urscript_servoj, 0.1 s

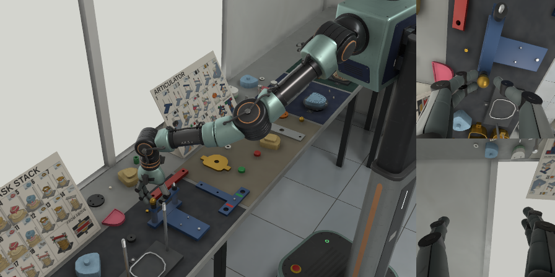R joints -30 9 138 0 -32 -89, 474 -244 1134, 97 4 -25, -7 99 -12, 126, tips 0 -75 146, 12 74 147, -12 74 147. L joints 9 57 46 60 -75 -15, 350 710 918, 0 -1 -100, -93 -37 1, 27, tips 0 23 145, 12 -21 147, -12 -21 146. Torso joints 867. Base. Camera -611 1382 2019, 58 -56 -59, -69 -73 0
servoj([-0.5220, 0.1515, 2.4012, -0.0071, -0.5533, -1.5529]) # right
rq_move(0) # right
set_thumb([0.000, -0.075, 0.146]) # right
set_index([0.012, 0.074, 0.147]) # right
set_middle([-0.012, 0.074, 0.147]) # right
servoj([0.1506, 1.0021, 0.8062, 1.0438, -1.3120, -0.2692]) # left
rq_move(201) # left
set_thumb([0.000, 0.023, 0.145]) # left
set_index([0.012, -0.021, 0.147]) # left
set_middle([-0.012, -0.021, 0.146]) # left
set_torso([0.867])
set_base([0.000, 0.000, 0.0000])

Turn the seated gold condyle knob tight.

servoj([0.1468, 1.0019, 0.8102, 1.0480, -1.3102, 0.2215]) # left
rq_move(200) # left
set_index([0.012, -0.021, 0.146]) # left
